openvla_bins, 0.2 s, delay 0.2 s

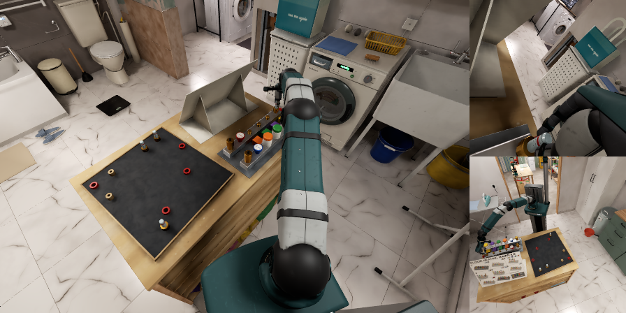R 214 -272 1067, 0 61 79, 13 -78 61, 2, tips 9 34 124, 19 56 126, 7 45 69. Base. Head -18 52. Camera 778, 0 -62 -79

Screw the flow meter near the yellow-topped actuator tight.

128 128 128 128 128 128 12 125 112 133 125 144 133 128 128 128 128 128 128 128 128
